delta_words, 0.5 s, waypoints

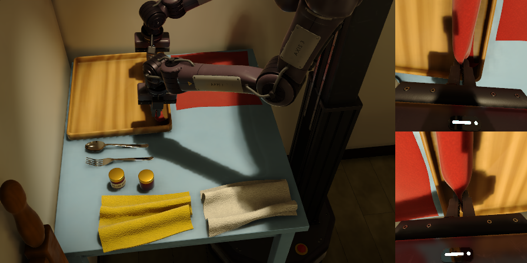R -156 984 1173, -10 99 11, -99 -8 -13, 5. L -128 987 943, -11 98 16, 99 9 13, 4. Base. Camera 1039, 0 75 66, 100 0 0

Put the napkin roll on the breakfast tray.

R left 24 down 15 near 2 tipaway 0 open 1 L left 24 down 14 near 2 tipleft 1 open 1 B500500500
